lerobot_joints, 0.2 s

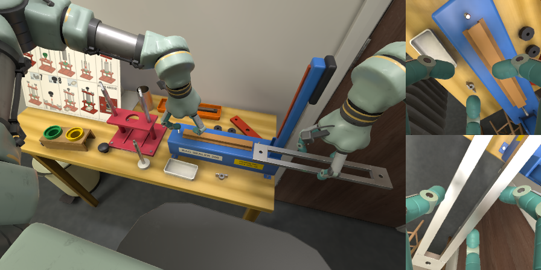R joints 97 41 -94 116 -119 107 -142, 440 -173 1060, 0 0 -100, 100 5 0, 68, tips 0 -44 147, 36 20 146, -36 20 146. L joints 110 40 -120 115 -111 75 52, 483 186 1023, 14 -4 -99, 99 1 14, 47, tips 0 31 132, 27 -16 133, -27 -16 133. Torso joints 444. Base. Head 17 50. Camera 101 23 1475, 61 19 -77, 29 -96 0
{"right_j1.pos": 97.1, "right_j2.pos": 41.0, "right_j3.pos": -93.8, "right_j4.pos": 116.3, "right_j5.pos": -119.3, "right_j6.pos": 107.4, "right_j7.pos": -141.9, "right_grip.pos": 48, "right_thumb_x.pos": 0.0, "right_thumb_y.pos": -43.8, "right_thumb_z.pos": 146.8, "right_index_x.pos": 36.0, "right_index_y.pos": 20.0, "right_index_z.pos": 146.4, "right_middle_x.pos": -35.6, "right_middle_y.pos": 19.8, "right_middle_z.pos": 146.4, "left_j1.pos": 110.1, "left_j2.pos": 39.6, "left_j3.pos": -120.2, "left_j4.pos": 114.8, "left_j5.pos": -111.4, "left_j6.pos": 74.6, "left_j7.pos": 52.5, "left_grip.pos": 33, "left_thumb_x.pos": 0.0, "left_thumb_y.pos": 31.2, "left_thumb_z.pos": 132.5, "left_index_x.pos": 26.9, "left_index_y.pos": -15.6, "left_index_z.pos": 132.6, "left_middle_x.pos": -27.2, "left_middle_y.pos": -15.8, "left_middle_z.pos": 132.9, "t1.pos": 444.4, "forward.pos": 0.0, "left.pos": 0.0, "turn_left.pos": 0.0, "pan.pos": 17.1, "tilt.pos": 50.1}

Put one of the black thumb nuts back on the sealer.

{"right_j1.pos": 95.7, "right_j2.pos": 34.2, "right_j3.pos": -92.9, "right_j4.pos": 114.6, "right_j5.pos": -119.9, "right_j6.pos": 107.0, "right_j7.pos": -136.5, "right_grip.pos": 37, "right_thumb_x.pos": 0.0, "right_thumb_y.pos": -34.5, "right_thumb_z.pos": 144.3, "right_index_x.pos": 29.9, "right_index_y.pos": 13.0, "right_index_z.pos": 145.1, "right_middle_x.pos": -30.0, "right_middle_y.pos": 12.8, "right_middle_z.pos": 145.1, "left_j1.pos": 115.8, "left_j2.pos": 49.0, "left_j3.pos": -121.4, "left_j4.pos": 121.4, "left_j5.pos": -113.0, "left_j6.pos": 75.5, "left_j7.pos": 47.9, "left_grip.pos": 33, "left_thumb_x.pos": 0.0, "left_thumb_y.pos": 31.9, "left_thumb_z.pos": 132.5, "left_index_x.pos": 27.1, "left_index_y.pos": -15.6, "left_index_z.pos": 132.5, "left_middle_x.pos": -27.5, "left_middle_y.pos": -16.0, "left_middle_z.pos": 133.0, "t1.pos": 444.4, "forward.pos": 0.0, "left.pos": 0.0, "turn_left.pos": 0.0, "pan.pos": 17.0, "tilt.pos": 50.0}
